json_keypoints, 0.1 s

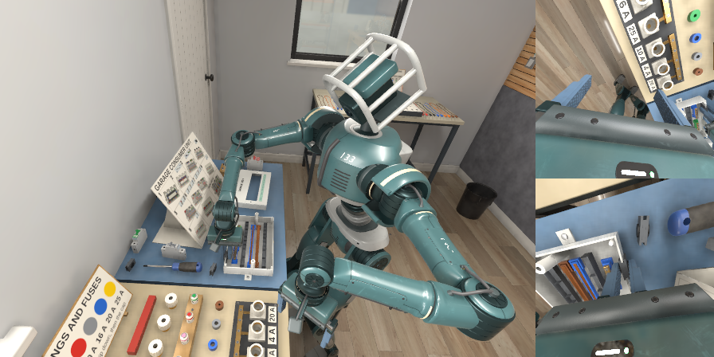R 487 0 34, 0 0 -100, 93 -36 0, 16. L 388 377 198, 0 1 -100, 51 -86 -1, 110. Base. Camera 618 659 847, -31 -75 -58, -94 34 6
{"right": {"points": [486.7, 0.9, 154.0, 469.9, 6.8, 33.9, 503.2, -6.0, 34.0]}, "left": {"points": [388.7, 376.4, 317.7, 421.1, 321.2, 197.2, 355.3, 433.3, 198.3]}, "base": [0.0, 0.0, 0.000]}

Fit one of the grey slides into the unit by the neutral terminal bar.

{"right": {"points": [487.7, 0.4, 153.0, 465.4, 8.6, 33.1, 508.0, -7.8, 32.8]}, "left": {"points": [389.2, 376.6, 317.4, 421.6, 321.4, 196.8, 355.8, 433.5, 197.9]}}
